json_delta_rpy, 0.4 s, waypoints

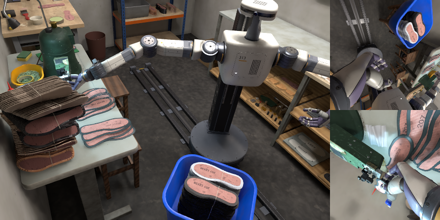R 267 -1022 906, 13 -98 15, -11 -16 -98, 1, tips 12 37 124, 20 54 125, 4 51 125, -13 47 122, -28 49 109. L 434 231 922, -42 -91 -5, -19 3 98, 40, tips 15 -19 124, 21 -74 126, 4 -74 126, -12 -75 122, -28 -77 109. Base. Camera 1386 -457 1706, -76 1 -65, -4 100 6

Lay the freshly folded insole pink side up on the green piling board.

{"right": {"position": {"x": -6.8, "y": 16.4, "z": 1.9}, "rotation": {"roll": 0.0, "pitch": 0.0, "yaw": -2.6}, "grip": 0.00, "thumb": {"thumb_x": 5.8, "thumb_y": 15.0, "thumb_z": -5.0}, "index": {"index_x": 0.4, "index_y": -4.9, "index_z": -2.3}, "middle": {"middle_x": 0.0, "middle_y": -4.9, "middle_z": -2.0}, "ring": {"ring_x": 0.7, "ring_y": -2.7, "ring_z": -1.3}}, "left": {"position": {"x": -1.1, "y": 0.5, "z": 0.5}, "rotation": {"roll": 0.0, "pitch": -0.1, "yaw": 0.0}, "thumb": {"thumb_x": 0.1, "thumb_y": -0.8, "thumb_z": 0.1}, "index": {"index_x": 0.0, "index_y": -0.6, "index_z": -0.1}, "middle": {"middle_x": 0.0, "middle_y": -0.1, "middle_z": 0.0}, "ring": {"ring_x": 0.0, "ring_y": -0.1, "ring_z": 0.0}, "little": {"little_x": 0.1, "little_y": -0.1, "little_z": 0.0}}}
